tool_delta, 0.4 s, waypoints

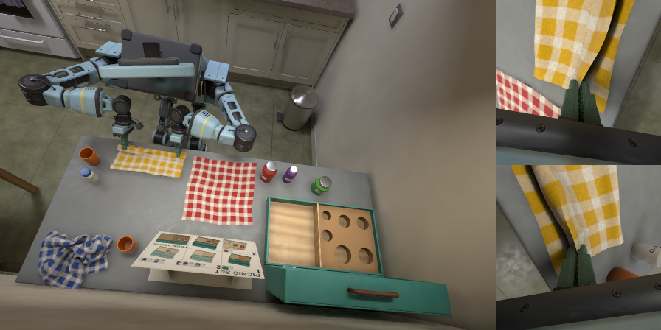R -450 1079 578, -8 83 -55, -12 -56 -82, 2. L -199 1078 554, -7 84 -54, 11 54 83, 3. Base. Camera 1111, 12 90 43, 99 -13 0

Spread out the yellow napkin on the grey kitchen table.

R500504488509500500528 L501496488491500500527 B500500500
